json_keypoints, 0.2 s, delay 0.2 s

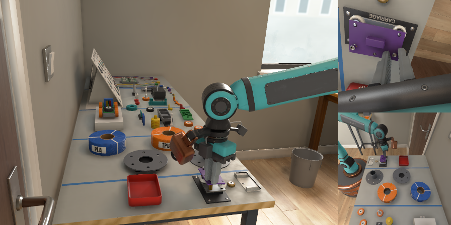R 611 -83 60, 0 0 -100, -54 84 0, 14. Base. Camera 818 615 494, -11 -94 -32, -99 10 4
{"arm": {"points": [611.7, -82.6, 180.3, 620.4, -97.3, 60.3, 602.0, -68.3, 60.3]}, "base": [0.0, 0.0, 0.000]}

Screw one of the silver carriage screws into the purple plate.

{"arm": {"points": [612.1, -82.6, 180.0, 615.4, -91.9, 59.9, 607.6, -73.1, 60.0]}}
